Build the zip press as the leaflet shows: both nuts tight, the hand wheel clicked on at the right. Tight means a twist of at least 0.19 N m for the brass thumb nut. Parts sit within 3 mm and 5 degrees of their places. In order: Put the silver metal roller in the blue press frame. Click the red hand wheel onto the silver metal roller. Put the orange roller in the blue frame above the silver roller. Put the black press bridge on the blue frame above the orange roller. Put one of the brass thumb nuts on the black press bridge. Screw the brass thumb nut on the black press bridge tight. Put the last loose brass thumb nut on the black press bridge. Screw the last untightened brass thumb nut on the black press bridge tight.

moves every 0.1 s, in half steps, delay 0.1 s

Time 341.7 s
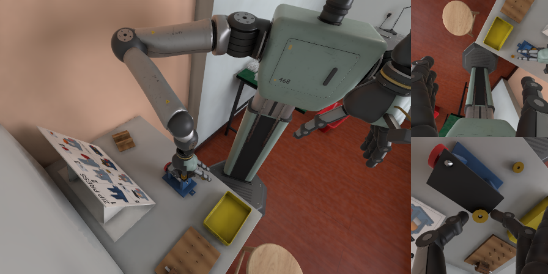C549 R499674345500600500599500517032t500474645i523601631m500524647r477601630e453571393 L579571315501600500404501529126t500576645i523426647m500426647r477426647e653499320

R502496502498382500500
R502498502500382502500i500502498e501494490
R502498502500382502500
R504498500498382500500
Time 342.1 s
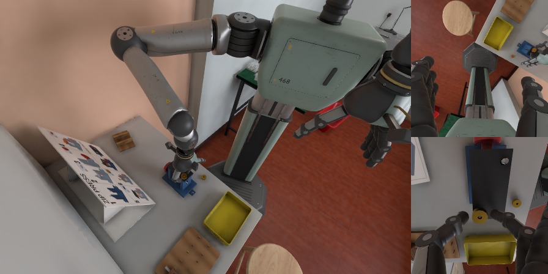C549 R499674345500600500550500587032t500474645i523600632m500524647r477602629e453570392 L579571315501600500404501529126t500576645i523426647m500426647r477426647e653499320

R504498502498392500500e502492494
R502498502500432500500
R502498500500476500500
hold
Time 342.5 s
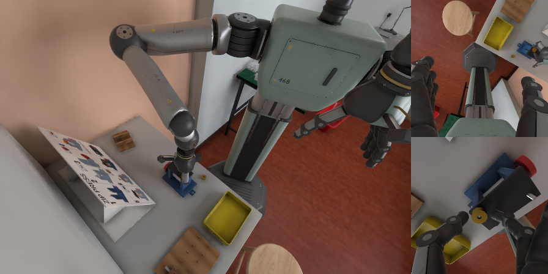C549 R500674345500600500479500598032t500474645i523599632m500524647r477602629e453568391 L579571315501600500404501529126t500576645i523426647m500426647r477426647e653500321

hold
Rt500502500m500498500
R502498502500502500500t500505500m500494500
Rt500505500
R502498502500502500500t500505500m500494500
